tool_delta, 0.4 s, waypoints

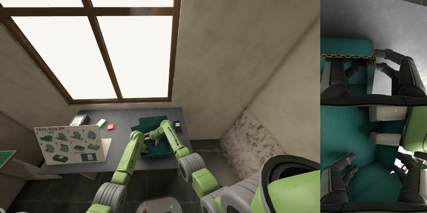R -103 811 418, -59 81 -2, -80 -59 -14, 90, tips 18 -50 147, 18 56 145, -18 54 146, -18 -50 147. L -157 859 335, -5 100 0, -98 -5 -17, 8, tips 18 6 126, 18 -18 129, -18 -20 129, -18 1 129. Base. Camera 865, 0 70 71, 100 0 0

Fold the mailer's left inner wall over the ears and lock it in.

R505487514508501502483t500500500i500456497m500468498r500500500 L500500502500501501492t500501500i500505497m500507496r500488493 B500500500
